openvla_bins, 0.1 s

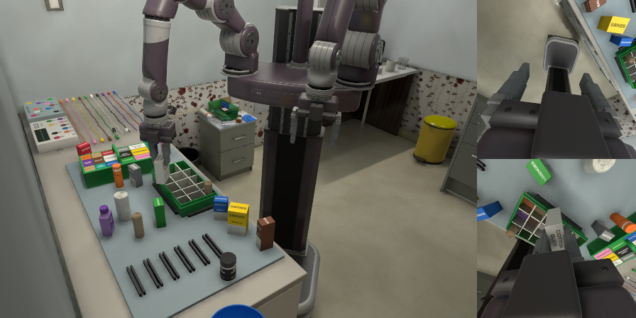R -237 3 1054, -2 86 50, -99 -9 12, 27. L 200 -50 925, -2 86 51, -96 -16 24, 94. Base. Camera 718, 2 -86 -50

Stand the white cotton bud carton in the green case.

123 124 143 129 105 115 70 128 128 128 128 128 128 255 128 128 128
